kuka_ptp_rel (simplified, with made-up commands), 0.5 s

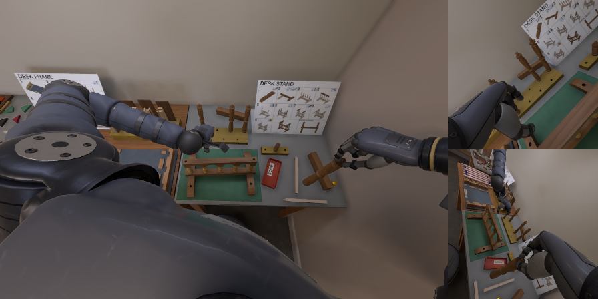R joints 27 41 -10 131 80 -94 -15, 397 -163 420, 4 9 -100, 36 93 9, 0, tips 15 38 124, 16 59 126, 7 44 67, -10 41 60, -21 40 54. L joints 50 63 -99 130 4 -75 104, 393 249 191, 5 1 -100, -97 -25 -5, 36, tips 15 -14 124, 15 -86 125, 6 -44 74, -10 -40 66, -21 -40 59. Torso joints 912. Base. Head 27 62. Camera 107 30 801, 42 22 -88, 46 -89 0

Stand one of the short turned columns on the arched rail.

R: PTP_REL {A1 0.21, A2 -0.08, A3 -0.16, A4 0.08, A5 -0.06, A6 -0.08, A7 0.22}
L: PTP_REL {A1 0.46, A2 7.80, A3 -1.73, A4 -22.61, A5 -5.58, A6 42.59, A7 -12.20}
L: GRIP(11.4)
L: SET_thumb({thumb_x 0.2, thumb_y -8.7, thumb_z 0.1})
L: SET_index({index_x 0.3, index_y 15.3, index_z 0.2})
